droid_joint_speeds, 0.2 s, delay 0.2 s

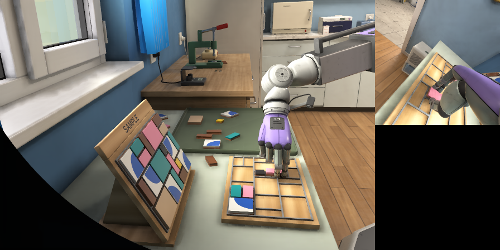R joints -21 79 141 35 -64 -73, 622 328 813, 0 -1 -100, 13 99 -1, 19, tips 15 30 121, 23 63 123, 6 64 122, -8 29 64, -17 31 56. Torso joints 630. Base. Camera 777 1093 1205, 9 -94 -33, -100 -8 -4

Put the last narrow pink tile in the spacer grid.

[0.00, 0.00, 0.000, 0.00, 0.00, 0.00, 0.78, -0.003, -0.036, 0.010, 0.001, 0.022, 0.003, 0.000, 0.015, 0.002, 0.001, -0.004, 0.005, 0.000, 0.000, 0.000, 0.000, 0.000, 0.000, 0.00]
